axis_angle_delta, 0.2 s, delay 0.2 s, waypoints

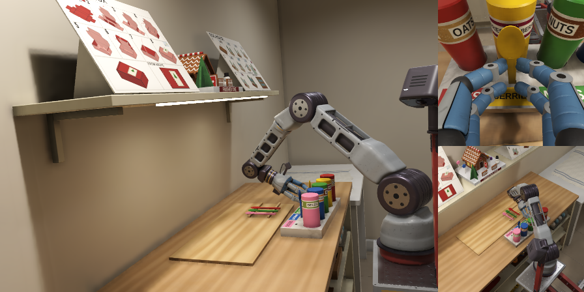R 647 -260 64, -87 6 -48, 6 100 0, 8, tips 18 -10 146, 18 13 147, -18 12 146, -18 -14 146. Base. Camera 376 1289 467, 37 -92 -11, -93 -37 -9

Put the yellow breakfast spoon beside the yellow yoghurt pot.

position: 0.1 0.0 0.0; rotation: -0.11 -0.89 -0.45 0.9; gripper: 1.4; thumb: 0.0 -0.5 0.0; index: 0.0 0.4 0.0; middle: 0.0 0.3 0.0; ring: 0.0 -0.3 0.0
base: 0.0 0.0 0.0
